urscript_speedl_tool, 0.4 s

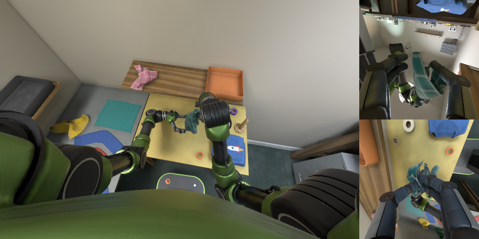R 108 565 329, 0 97 24, 1 24 -97, 0, tips 0 -7 142, 12 5 144, -12 6 144. L 41 753 339, 78 -10 -61, 61 0 79, 45, tips 0 32 146, 12 -31 147, -12 -31 147. Base. Camera 957, 0 89 46, 100 0 0

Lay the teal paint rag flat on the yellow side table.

speedl(in_tool([0.000, 0.000, 0.000, 0.00, 0.00, 0.00]), a=5) # right
rq_move(255) # right
set_thumb([0.000, 0.000, 0.000]) # right
set_index([0.000, 0.000, 0.000]) # right
set_middle([0.000, 0.000, 0.000]) # right
speedl(in_tool([0.002, -0.003, 0.009, 0.01, 0.00, 0.00]), a=5) # left
rq_move(165) # left
set_thumb([0.000, -0.003, -0.001]) # left
set_index([0.000, 0.004, -0.001]) # left
set_middle([0.000, 0.004, -0.001]) # left
set_base([0.000, 0.000, 0.000])
